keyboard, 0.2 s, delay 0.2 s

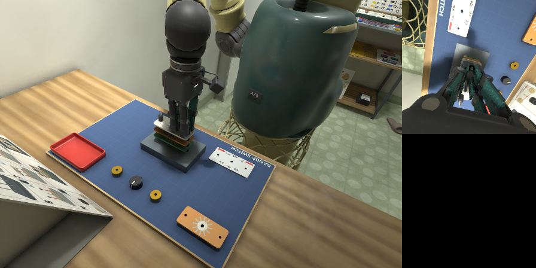R -10 373 463, 0 100 0, -52 0 -85, 12. Camera 1291, 6 65 76, 100 -10 0

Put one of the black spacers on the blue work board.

> r13 x12
